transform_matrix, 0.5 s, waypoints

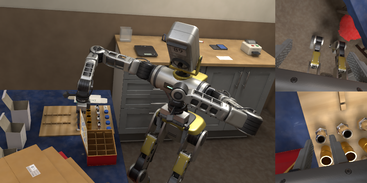R 410 -372 87, 9 -8 -99, -68 -73 0, 33. L 376 148 263, 0 0 -100, 0 -100 0, 110. Base. Camera 1248 521 995, -72 -47 -50, -59 80 11
right matrix: 0.727 -0.681 0.089 0.410 -0.676 -0.732 -0.082 -0.372 0.121 -0.001 -0.993 0.087; gripper: 0.033
left matrix: 1.000 0.002 0.001 0.376 0.002 -1.000 -0.001 0.148 0.001 0.001 -1.000 0.263; gripper: 0.110
base: 0.000 0.000 0.000

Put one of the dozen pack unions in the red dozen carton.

right matrix: 0.726 -0.682 0.089 0.410 -0.677 -0.732 -0.082 -0.371 0.121 -0.001 -0.993 0.070
left matrix: 1.000 0.002 0.001 0.376 0.002 -1.000 0.000 0.147 0.001 0.000 -1.000 0.263
